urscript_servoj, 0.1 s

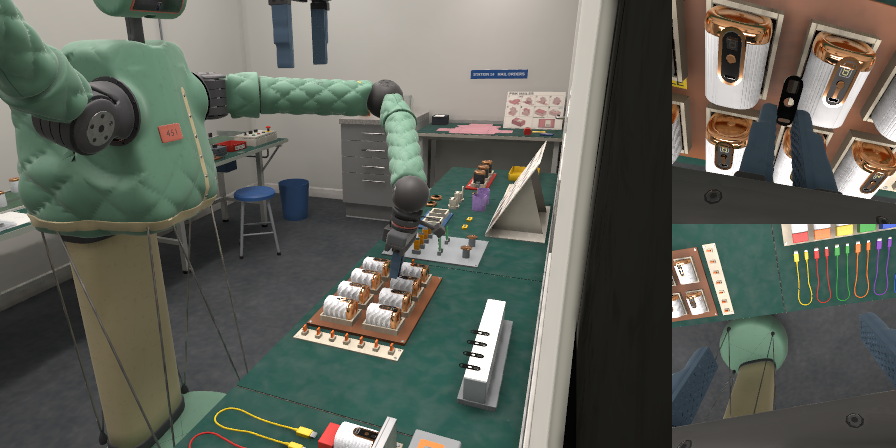R joints -19 132 31 105 129 -85 32, 675 -401 615, 0 0 -100, 0 -100 0, 110. L joints 88 31 -110 102 -87 74 -115, 699 57 92, -17 1 -99, -8 -100 0, 13. Torso joints 737. Camera 958 -1064 624, -33 89 -33, 94 34 -3
servoj([-0.3288, 2.2953, 0.5351, 1.8352, 2.2484, -1.4812, 0.5507]) # right
rq_move(0) # right
servoj([1.5343, 0.5463, -1.9123, 1.7885, -1.5268, 1.2863, -2.0061]) # left
rq_move(225) # left
set_torso([0.737])

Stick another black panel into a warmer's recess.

servoj([-0.3295, 2.2951, 0.5347, 1.8341, 2.2478, -1.4814, 0.5497]) # right
servoj([1.5342, 0.6127, -1.9234, 1.8843, -1.5285, 1.3003, -1.9795]) # left
rq_move(232) # left
